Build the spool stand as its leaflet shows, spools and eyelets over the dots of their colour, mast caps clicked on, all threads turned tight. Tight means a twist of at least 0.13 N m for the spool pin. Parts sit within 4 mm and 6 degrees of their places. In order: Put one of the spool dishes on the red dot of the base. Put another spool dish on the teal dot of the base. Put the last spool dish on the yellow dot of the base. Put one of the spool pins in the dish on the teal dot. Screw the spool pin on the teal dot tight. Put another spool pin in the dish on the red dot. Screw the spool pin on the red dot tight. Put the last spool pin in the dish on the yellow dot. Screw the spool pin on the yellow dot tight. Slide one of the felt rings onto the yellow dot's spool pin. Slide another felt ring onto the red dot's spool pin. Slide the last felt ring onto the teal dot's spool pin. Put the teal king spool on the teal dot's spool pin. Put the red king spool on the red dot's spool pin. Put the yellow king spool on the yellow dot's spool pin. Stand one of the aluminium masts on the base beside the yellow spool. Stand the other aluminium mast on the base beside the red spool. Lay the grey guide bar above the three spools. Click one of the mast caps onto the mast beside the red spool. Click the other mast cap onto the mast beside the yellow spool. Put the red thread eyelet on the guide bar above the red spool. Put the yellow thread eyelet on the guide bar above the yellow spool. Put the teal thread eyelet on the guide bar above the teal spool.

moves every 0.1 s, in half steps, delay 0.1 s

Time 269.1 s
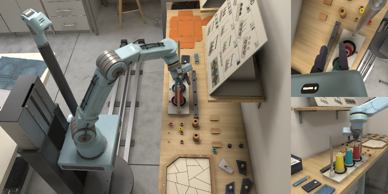C549 R522754482532581451412505452031e446685459

R545582554545544518500
R526586558530560520500
R513580549520564521500
R504562537513552516500
R502540523508534510500e532540510
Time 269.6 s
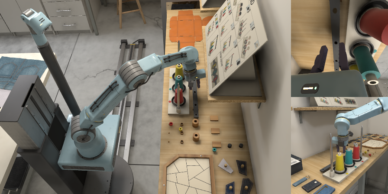C549 R534775496506598480400504491031e467702460

R501516510504518505500
R502506504
hold
hold
R501510498
